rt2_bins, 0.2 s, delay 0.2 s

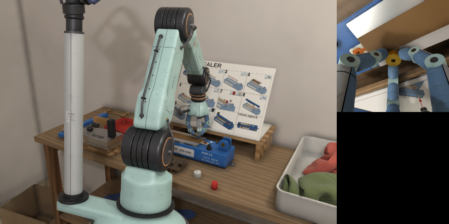R 447 -7 89, 3 -1 -100, 93 38 2, 20, tips 0 -17 146, 15 10 146, -16 10 146. Base. Camera -791 -347 665, 87 33 -35, 35 -94 -1

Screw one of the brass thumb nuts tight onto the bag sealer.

0 128 128 128 131 128 42 246 128 128 128 128 128 128 128 128 128 128 128 128
